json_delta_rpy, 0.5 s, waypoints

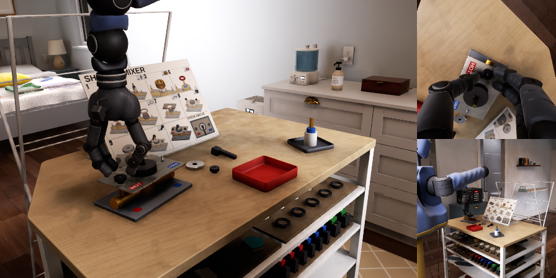R 788 179 108, 3 1 -100, 95 31 3, 27, tips 0 -25 177, 15 24 178, -15 23 178. Camera 233 694 420, 50 -80 -33, -85 -52 -4

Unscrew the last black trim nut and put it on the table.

{"arm": {"position": {"x": 0.2, "y": 0.6, "z": -22.5}, "grip": 0.18, "thumb": {"thumb_x": 0.0, "thumb_y": -0.4, "thumb_z": 0.0}, "index": {"index_x": 0.0, "index_y": 0.1, "index_z": -0.1}, "middle": {"middle_x": 0.0, "middle_y": 0.1, "middle_z": -0.1}}}
